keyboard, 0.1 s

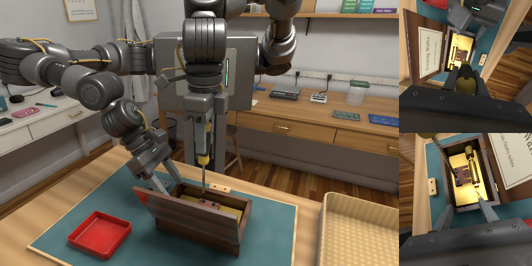R -72 406 478, 53 82 -21, -37 0 -93, 59. L 8 266 458, 0 100 0, 35 0 94, 33. Camera 488, 0 47 88, 100 1 0

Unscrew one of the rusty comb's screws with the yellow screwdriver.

L> e13 x32
